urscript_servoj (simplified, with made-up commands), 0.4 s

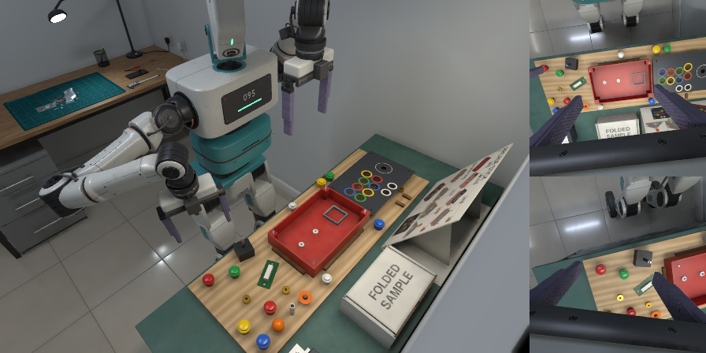R joints 30 81 -10 130 -75 107 -111, 294 -329 1015, -5 14 -99, 38 92 11, 128. L joints 152 3 -119 78 -25 90 -123, 373 -7 1230, 0 0 -100, 0 100 0, 128. Torso joints 377. Base. Camera 813 -588 1681, -54 51 -67, 72 70 -4
right: servoj([0.5224, 1.4072, -0.1822, 2.2719, -1.3137, 1.8649, -1.9358])
right: rq_move(0)
left: servoj([2.6589, 0.0549, -2.0853, 1.3683, -0.4427, 1.5661, -2.1433])
left: rq_move(0)
set_torso([0.377])
set_base([0.000, 0.000, 0.0000])

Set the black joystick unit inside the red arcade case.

right: servoj([0.7776, 1.1878, -0.5429, 2.3137, -1.4804, 1.8921, -1.7349])
left: servoj([2.6588, 0.0554, -2.0855, 1.3721, -0.4428, 1.5631, -2.1424])
set_torso([0.378])
set_base([0.000, 0.000, 0.0005])
